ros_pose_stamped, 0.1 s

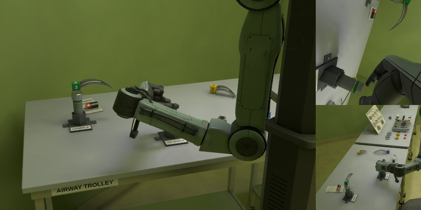R 423 -27 131, -17 -93 -34, 98 -18 1, 16, tips 20 31 149, 21 79 150, 8 54 76, -14 51 68. Base. Camera -537 802 697, 71 -57 -41, -63 -77 -1
pose: {position: {x: 0.4229, y: -0.0266, z: 0.1314}, orientation: {x: 0.629, y: 0.522, z: -0.441, w: 0.371}}
gripper: {position: 0.0165}
thumb: {thumb_x: 0.0196, thumb_y: 0.0309, thumb_z: 0.1487}
index: {index_x: 0.0206, index_y: 0.0793, index_z: 0.1500}
middle: {middle_x: 0.0083, middle_y: 0.0535, middle_z: 0.0764}
ring: {ring_x: -0.0141, ring_y: 0.0515, ring_z: 0.0683}
base: {forward: 0.0000, left: 0.0000, turn_left: 0.000}

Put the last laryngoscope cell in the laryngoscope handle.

pose: {position: {x: 0.4229, y: -0.0265, z: 0.1314}, orientation: {x: 0.629, y: 0.522, z: -0.441, w: 0.371}}
gripper: {position: 0.0247}
thumb: {thumb_x: 0.0197, thumb_y: 0.0261, thumb_z: 0.1487}
index: {index_x: 0.0199, index_y: 0.0859, index_z: 0.1497}
middle: {middle_x: 0.0083, middle_y: 0.0545, middle_z: 0.0844}
ring: {ring_x: -0.0141, ring_y: 0.0508, ring_z: 0.0735}
base: {forward: -0.0001, left: 0.0000, turn_left: 0.000}
